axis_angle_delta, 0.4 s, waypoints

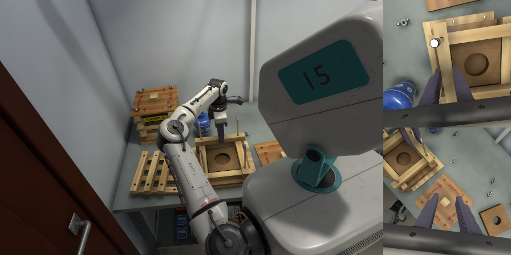R 378 -207 270, 36 13 -92, 34 -94 0, 40. L 533 16 112, 0 0 -100, -94 34 0, 26. Base. Camera -154 321 846, 73 -19 -66, -37 -92 -14

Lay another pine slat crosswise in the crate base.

right position: 0.0 0.0 0.0
left position: 0.0 0.1 0.8; rotation: 0.08 -0.21 0.98 0.2; gripper: 3.6
base: 0.0 0.0 0.0
